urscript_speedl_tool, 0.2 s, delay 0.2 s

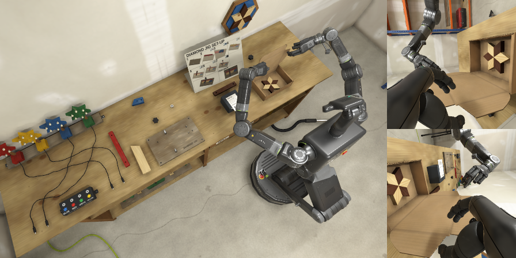R 617 1169 1016, -58 71 41, -67 -12 -73, 52, tips 15 13 124, 23 80 125, 6 80 125, -10 41 66, -21 39 59. L 376 1161 870, 2 65 76, -100 1 1, 52, tips 15 -14 124, 24 -80 125, 6 -80 125, -10 -40 67, -21 -39 60. Base. Camera 1409, -2 93 37, 100 3 0

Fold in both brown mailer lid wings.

speedl(in_tool([-0.009, -0.006, 0.001, -0.16, -0.06, -0.34]), a=5) # right
rq_move(117) # right
set_thumb([0.000, 0.000, 0.000]) # right
set_index([0.000, 0.000, 0.000]) # right
set_middle([0.000, 0.000, 0.000]) # right
set_ring([0.000, 0.000, 0.000]) # right
set_little([0.000, 0.000, 0.000]) # right
speedl(in_tool([-0.014, -0.011, 0.024, 0.03, -0.02, 0.04]), a=5) # left
rq_move(116) # left
set_thumb([0.000, 0.000, 0.000]) # left
set_index([0.000, 0.000, 0.000]) # left
set_middle([0.000, 0.000, 0.000]) # left
set_ring([0.000, 0.000, 0.000]) # left
set_little([0.000, 0.000, 0.000]) # left
set_base([0.000, 0.000, 0.00])
